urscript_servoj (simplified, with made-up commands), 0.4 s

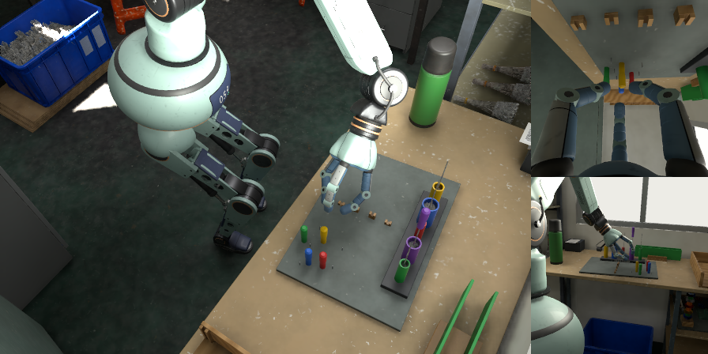R joints 21 38 94 -56 52 70, 422 -363 90, -21 -67 -71, 71 -60 36, 32, tips 0 -24 146, 21 12 147, -21 12 147. Torso joints 203. Base. Camera 498 -890 905, -23 55 -80, 96 28 -8
servoj([0.3645, 0.6719, 1.6328, -0.9852, 0.9082, 1.2138])
rq_move(197)
set_thumb([0.000, -0.024, 0.146])
set_index([0.021, 0.012, 0.147])
set_middle([-0.021, 0.012, 0.147])
set_torso([0.203])
set_base([0.000, 0.000, 0.0000])

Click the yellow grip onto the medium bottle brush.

servoj([0.4092, 0.7181, 1.6074, -1.0153, 0.8692, 1.2132])
